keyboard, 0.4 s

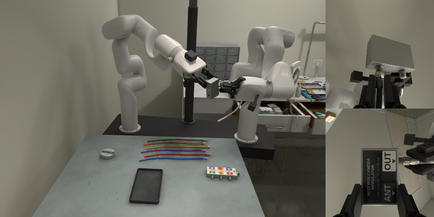R 167 294 998, 65 41 -64, 75 -21 62, 44. L 248 334 1018, -99 -8 -14, 14 -87 -47, 10. Camera 665, 0 38 92, 100 0 0

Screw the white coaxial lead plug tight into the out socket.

R> x10 L> a3 r9 w1 k33 e9 l26 x10
